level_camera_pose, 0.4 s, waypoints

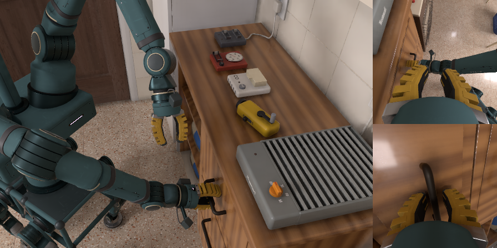R 79 844 576, 92 34 21, -33 94 -7, 32. L -41 598 586, 13 82 -56, -97 0 -23, 27. Camera 944, 0 68 73, 100 0 0
R520711394592534521467594493032 L490650396513582444403500477027

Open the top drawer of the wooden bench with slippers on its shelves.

R520711394592534521467594493002 L490650396513582444403500477025
